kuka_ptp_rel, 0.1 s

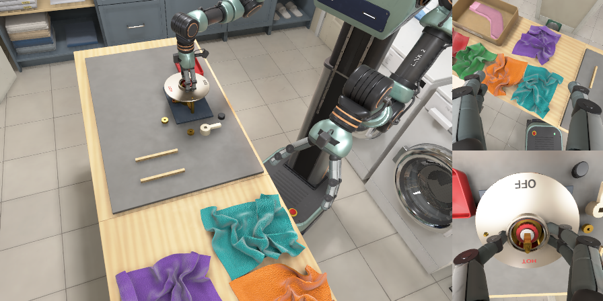R joints -1 32 100 33 -97 -62, 412 -392 118, 0 1 -100, 39 92 1, 59, tips 0 -39 145, 12 37 147, -12 37 147. L joints 24 0 113 0 -102 90, 603 239 349, 58 0 -82, 0 -100 0, 126, tips 0 75 145, 12 -74 147, -12 -74 147. Torso joints 861. Base. Camera 1025 380 933, -47 -41 -78, -72 69 7

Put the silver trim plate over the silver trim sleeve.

R: PTP_REL {A1 -0.01, A2 -0.33, A3 -0.38, A4 -0.36, A5 0.30, A6 -0.25}
R: GRIP(44.1)
